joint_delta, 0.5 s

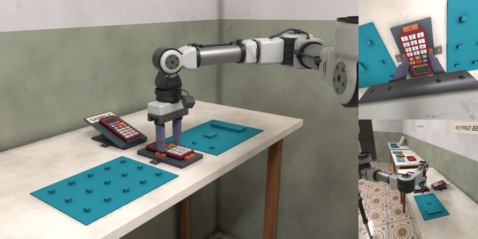R joints 52 92 -91 112 91 -88 -119, 698 35 37, 1 0 -100, 0 100 0, 51. Torso joints 597. Base. Camera 75 740 386, 61 -74 -29, -77 -64 -1

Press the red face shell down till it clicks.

R500500504501503495503500 T499 B500500500
